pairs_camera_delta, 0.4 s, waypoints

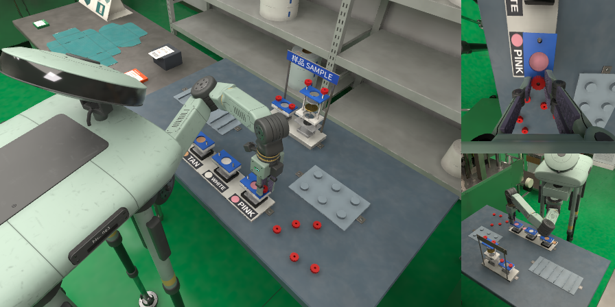R 103 104 998, 0 68 73, 73 -50 47, 23. Base. Camera 899, 0 -68 -73

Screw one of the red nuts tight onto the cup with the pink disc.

position x=+0 y=+0 z=+0 rotation rx=+0.0 ry=-11.7 rz=-12.6 grip=+10 | base forward=+0 left=+0 turn_left=+0.0
